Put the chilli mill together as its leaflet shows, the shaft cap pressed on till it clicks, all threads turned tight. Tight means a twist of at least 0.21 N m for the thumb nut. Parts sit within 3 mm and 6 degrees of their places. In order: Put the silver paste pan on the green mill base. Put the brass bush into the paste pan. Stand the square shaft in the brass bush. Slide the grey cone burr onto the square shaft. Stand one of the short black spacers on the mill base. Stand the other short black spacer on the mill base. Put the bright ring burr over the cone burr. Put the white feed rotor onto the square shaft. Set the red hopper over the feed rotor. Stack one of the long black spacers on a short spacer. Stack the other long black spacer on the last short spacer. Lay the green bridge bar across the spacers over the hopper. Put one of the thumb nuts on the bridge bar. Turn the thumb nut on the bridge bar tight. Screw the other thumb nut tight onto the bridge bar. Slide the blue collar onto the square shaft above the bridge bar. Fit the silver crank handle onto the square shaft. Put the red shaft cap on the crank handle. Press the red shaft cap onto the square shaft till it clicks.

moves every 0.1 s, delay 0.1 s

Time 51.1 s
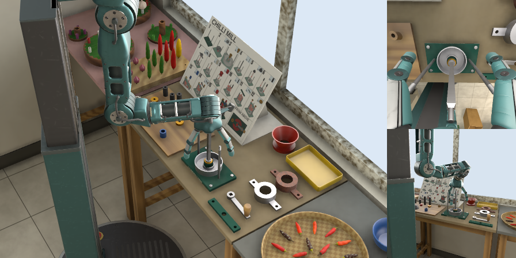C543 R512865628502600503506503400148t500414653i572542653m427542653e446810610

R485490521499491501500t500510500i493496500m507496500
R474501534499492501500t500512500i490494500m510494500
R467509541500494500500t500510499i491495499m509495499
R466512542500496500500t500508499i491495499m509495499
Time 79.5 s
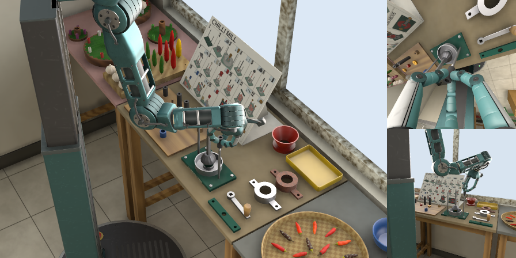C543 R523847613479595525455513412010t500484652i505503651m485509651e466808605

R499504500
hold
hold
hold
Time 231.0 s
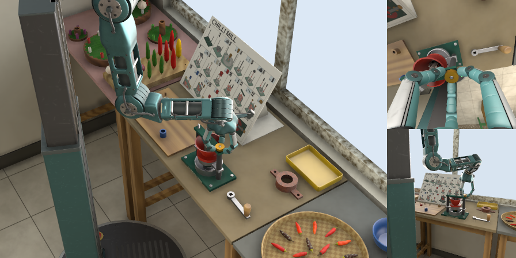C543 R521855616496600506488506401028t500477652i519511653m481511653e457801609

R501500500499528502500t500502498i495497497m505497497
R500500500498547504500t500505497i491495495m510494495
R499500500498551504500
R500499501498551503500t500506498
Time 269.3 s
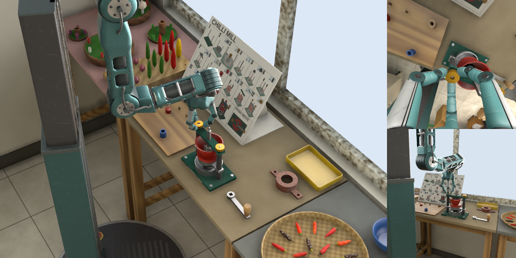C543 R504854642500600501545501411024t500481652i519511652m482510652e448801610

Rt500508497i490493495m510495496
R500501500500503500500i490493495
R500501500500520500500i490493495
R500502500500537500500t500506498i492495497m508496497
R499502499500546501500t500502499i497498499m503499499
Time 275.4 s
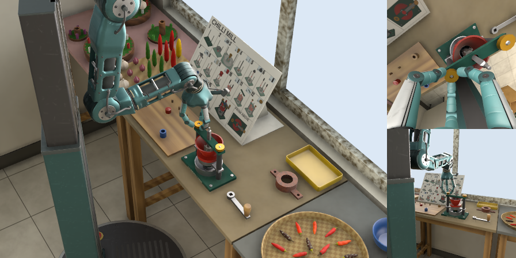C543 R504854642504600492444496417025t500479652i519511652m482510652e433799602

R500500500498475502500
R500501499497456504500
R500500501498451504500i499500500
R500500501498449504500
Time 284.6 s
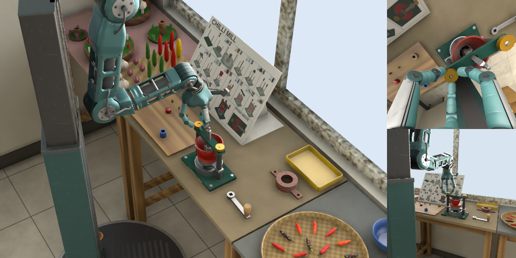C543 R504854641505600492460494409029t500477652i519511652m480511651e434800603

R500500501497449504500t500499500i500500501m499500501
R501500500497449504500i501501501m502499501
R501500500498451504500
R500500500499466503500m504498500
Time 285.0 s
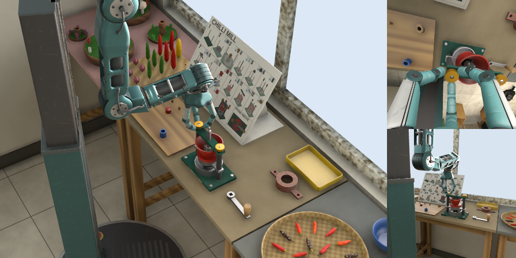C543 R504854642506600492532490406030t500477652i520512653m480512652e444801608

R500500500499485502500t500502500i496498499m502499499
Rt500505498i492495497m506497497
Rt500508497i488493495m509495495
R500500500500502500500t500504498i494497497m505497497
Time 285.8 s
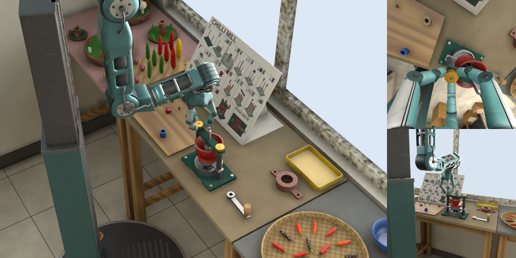C543 R504854642505600492538491408025t500479651i518510652m482510651e446801609

R499499500503551495500t500505498i493496497m507496497
R499500500503550495500
R499499500503549496500t500502499i497498499m503499499
R500499500502547496500t500499500i500500499m499500500
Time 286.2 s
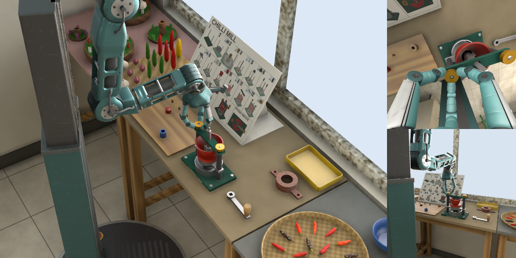C543 R504855642505600492466494406025t500479651i518510652m483510651e435800604

R500499500501523497500i501501500m498501500
R499500500499487500500t500499500
R499500500498462503500
R500500500497451504500
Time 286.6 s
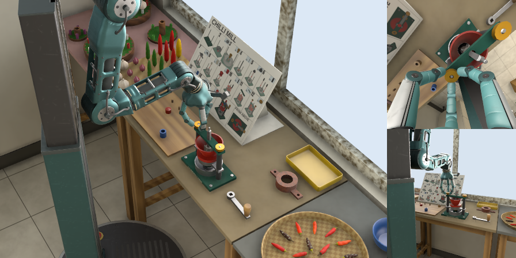C543 R504854642505600492439497421028t500477652i519511652m481511651e433799601

R501500500498449504500
R501500501498449504500t500501500
R501500501498449504500t500503501i501500500m502499501
R501500500497449504500
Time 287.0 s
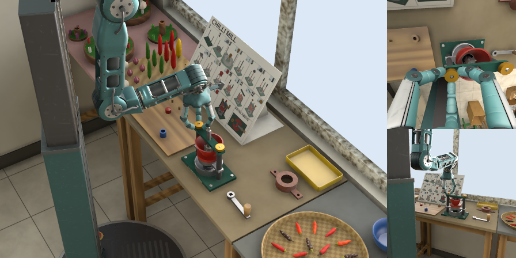C543 R504854642505600492507492401029t500477652i520512652m481511651e440801607

R501500500498468503500t500503501
R501500500500506500500t500501499i496498499m502499499
R500500500502538498500t500504497i492495497m507496496
R499500499503550496500t500502498i494496498m506497497
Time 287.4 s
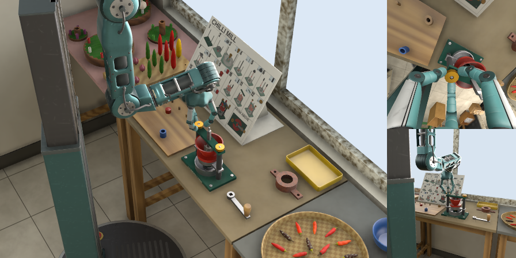C543 R504854642505600492544491411028t500480653i520512652m480511653e447801609

R500500500502551496500t500503498i495497498
R500499500502551496500t500504498i494497497m505497497
R500499500502550495500t500502499i497498499m503498499
R500499500503548495500t500501500i499500500m500500501
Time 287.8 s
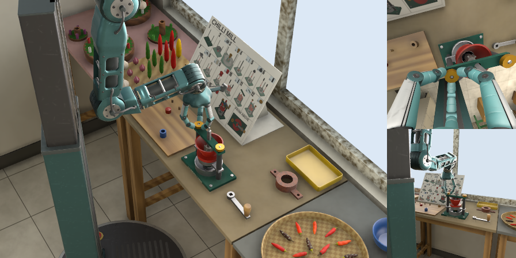C543 R504854642504600492472493404025t500479652i518511652m482510651e436800605

R500499500502535496500t500499500i501501500m499501500
R499499500500502499500t500498500i502501500m498501500
R499500499498470502500
R500501500498454504500
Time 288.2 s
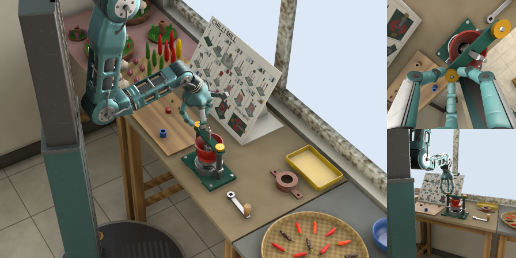C543 R504854642505600492435497424028t500478652i520511652m481511652e433799600

R501501501498450504500
R501500501498449504500
R501500500498449504500t500501501i501500501m501499501
R501500500497449504500t500503501m503498501
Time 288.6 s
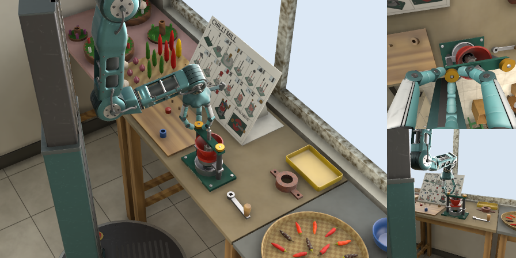C543 R504854642505600492500492400030t500477652i521512652m480512652e439801606

R500500500497456504500t500504500
R500500500499490501500t500502499i496498499m503498499
R500500500501528498500t500504498i492495497m506496497
R500500499503547497500t500506497i489494495m510494495
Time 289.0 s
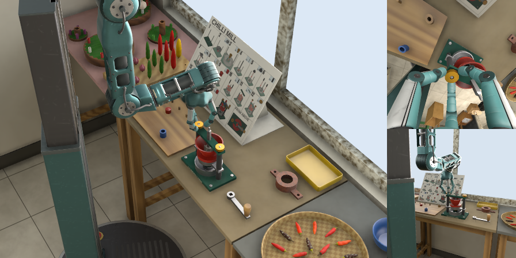C543 R504855642506600492543490410027t500479652i520511653m481511653e445801609

R499499500503551496500m510494495
R499499500503551496500t500507497i490494495m510494495
R500499500503551495500t500506498i493496497m507496497
R500499500503550495500t500502499i498499499m502499499
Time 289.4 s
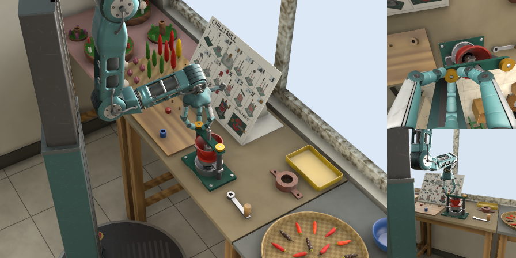C543 R504855642504600492472493404024t500479652i518510652m483510652e435800604

R500499501502545495500t500499500i501500500m499500500
R500499501501516498500t500499500i502501500m498501500
R500499500499481501500t500498500i502501500m498501500
R500500500498459503500m498501500
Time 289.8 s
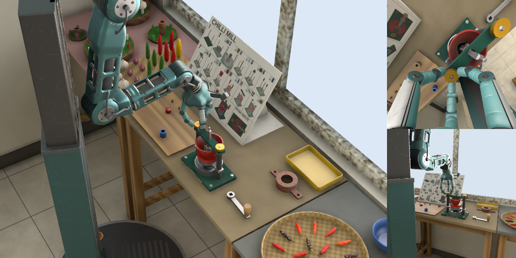C543 R504854642505600492436497423028t500478652i520511652m481511652e433799601

R500501501498451504500
R501501501498449504500t500500499
R501500500498448504500t500501500
R501499500497449504500t500504500i496498500m504498500
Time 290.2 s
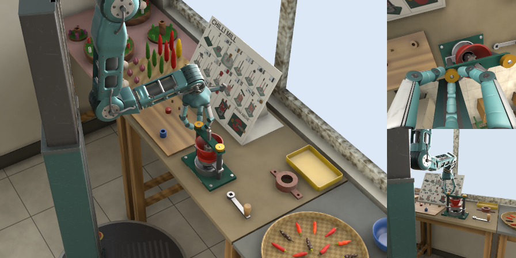C543 R504855642505600492492492401030t500476652i520512652m480512652e438801606

R501500500497449504500i501500500
R500500500498462504500t500500501i499500500m501500500
R500500500499482502500t500503498i496498498m504498498
Rt500506497i491495496m508495495
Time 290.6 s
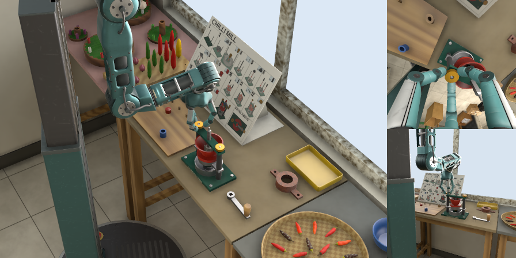C543 R504854642505600493557491418027t500479653i520511652m481511653e449802610

Ri491495496m509495495
Rt500504499i494496498m507496497
hold
hold
R501499500i494496497
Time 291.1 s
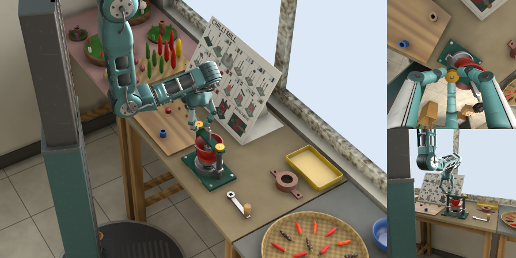C543 R504855642505600492559491420025t500480652i518511652m482511652e449802610

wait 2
R501500499501520499500
R501499499502541497500
R501499499502551496500t500505497i493496497m508495496
R501499499503551495500t500506497i492495496m509495496
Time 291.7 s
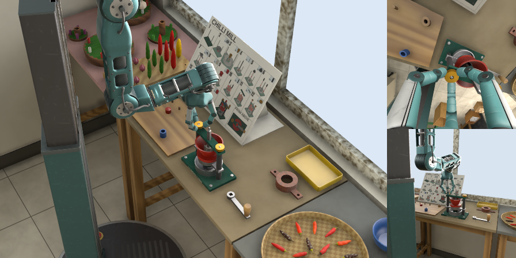C543 R504854642505600492526491404025t500480652i518510652m482510652e442801608

R501499499503551495500t500507497i491495496m510494496
R501499499503551495500t500505498i493496497m507496497
R501499499503550495500t500502499i498499499m502499499
R501499499502545495500t500499500i501500500m499500500
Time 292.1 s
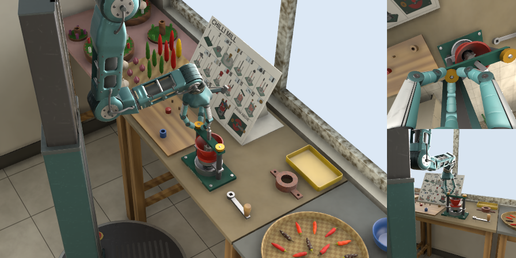C543 R504855642504600492463494407024t500480652i518510652m482510652e435800604

R501499499501516498500t500499500i501501500m499501500
R500500499499481501500t500498500i502501500m499501500
R500500499498459503500t500499500
R500500500498451504500
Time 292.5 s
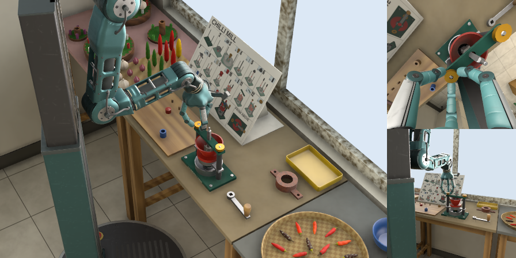C543 R504854641505600492442496419029t500478652i519511652m480512652e433799601

R500500501498449504500
R501500501497449504500
R501500500497449504500t500499500i497498500m504498500
R501500500497449504500
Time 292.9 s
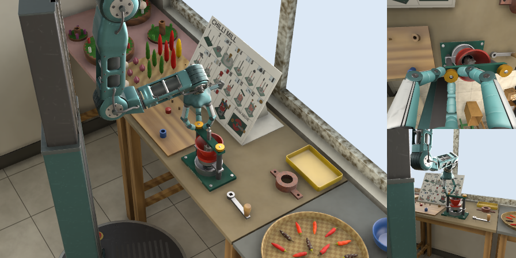C543 R504854642506600492510491401030t500477652i520512652m480512652e441801607

R500500500499474503500m499500500
R500500500501514500500t500502500i499500500m502499499
R500500500502542497500t500505499i495497498m506496497
R499500500502551496500t500508497i492495496m511494495
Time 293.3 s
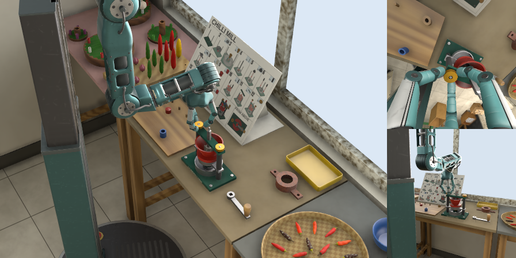C543 R505854642505600492541491409028t500476652i518510652m481511652e446801609

R499499500503551496500t500508497i491495496m511493495
R500499500503551496500t500507497i493496496m510494495
R500499501503550495500t500503499i497498498m504498498
R500499501502548495500t500499500i501500500m499500500
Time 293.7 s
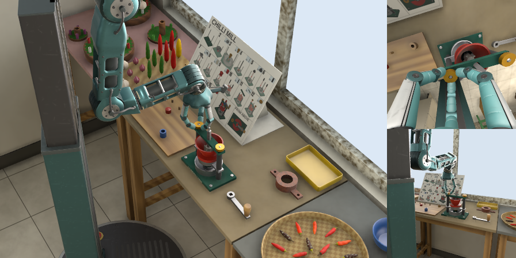C543 R504855641504600492469493405024t500478652i516509651m482510652e436800605

R501499501502529496500i501501500m499501500
R501499501500494499500t500498500i502501500m498501500
R501500501498466502500
R501501501497453504500
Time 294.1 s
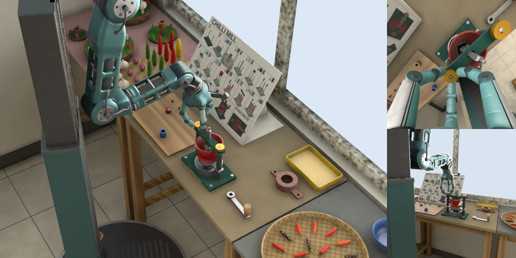C543 R504854641505600492437497422028t500477652i518510652m480511652e432799601

R501500501497449504500t500501500
R500500500498449504500t500501500i501501500
R500500500498449504500t500503500i499499501m502499501
R501500499497449504500t500504500i498499501m499501500
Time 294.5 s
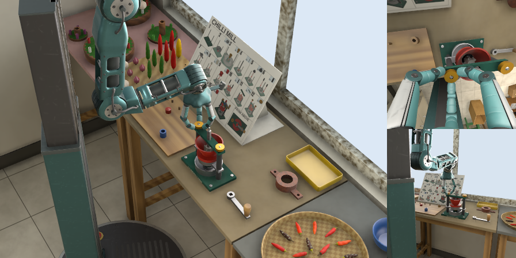C543 R504854642505600492503492400029t500476652i519511651m480512652e440801607

R501500500498461504500t500504500m499501500
R500500500500498501500t500502499i497499499m503498499
R499500499501533498500t500506498i494497497m508495497
R499500498502549496500t500508496i491495495m512493495
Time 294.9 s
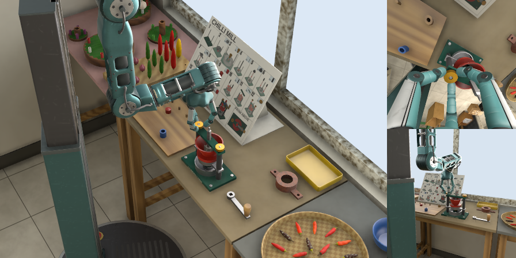C543 R505854642505600492547491412027t500479653i517510652m479512652e447801609

R499500499503551496500
R499500499503551496500m509495496
R499499500503551496500t500504498i495497497m506497498
R499499500502549495500t500501500i499499500m501499500
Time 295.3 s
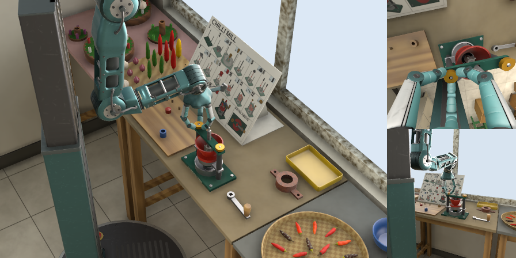C543 R505855642504600492477493403024t500480652i517510652m482510652e437800605

R500499500502541495500t500499500i501500500m499500500
R500499500501509498500t500499500i501501500m499501500
R500500500499476501500t500498500i502501500m498501500
R500500501498457503500
